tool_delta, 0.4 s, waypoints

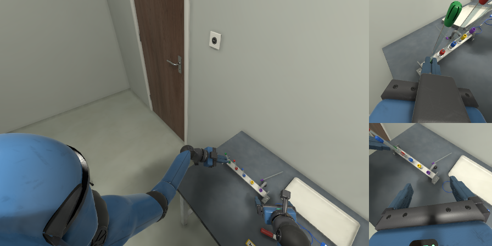R 346 696 258, 23 67 70, 97 -20 -13, 94. L 220 772 499, 92 39 5, -7 30 -95, 5. Base. Head 28 44. Camera 854, 0 70 71, 100 0 0

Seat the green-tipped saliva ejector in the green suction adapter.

R501500499501498500500 L502501499499500500514 B500500500
